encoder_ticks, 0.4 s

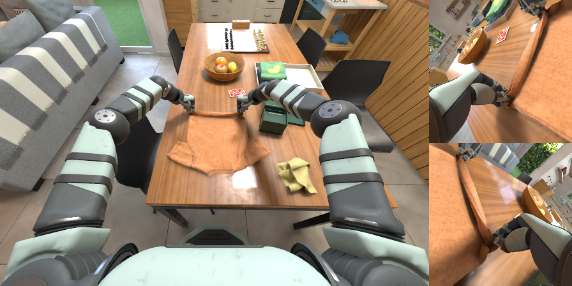R joints 101 15 47 50 22 -22 -58, 697 -128 778, -3 6 -100, 88 47 1, 0, tips 12 37 103, 18 43 106, 3 40 106, -11 39 102. L joints 94 14 67 40 39 -19 -76, 700 116 777, -4 -7 -100, -88 48 0, 0, tips 13 -36 105, 19 -45 107, 3 -39 105, -10 -38 102. Torso joints 599. Base. Head 0 55. Camera 128 0 1321, 57 0 -82, 0 -100 0
3197,2217,2579,2620,2301,1792,1392,0,12,37,103,18,43,106,3,40,106,-11,39,102,3115,2202,2815,2505,2489,1833,1179,0,13,-36,105,19,-45,107,3,-39,105,-10,-38,102,599,0,0,2048,2048,2675

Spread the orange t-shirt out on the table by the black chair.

3186,2188,2565,2563,2314,1742,1392,17,12,17,105,17,60,107,3,61,106,-12,61,103,3113,2155,2781,2424,2506,1775,1177,13,12,-18,104,18,-62,106,3,-59,106,-11,-65,104,599,0,0,2048,2048,2674
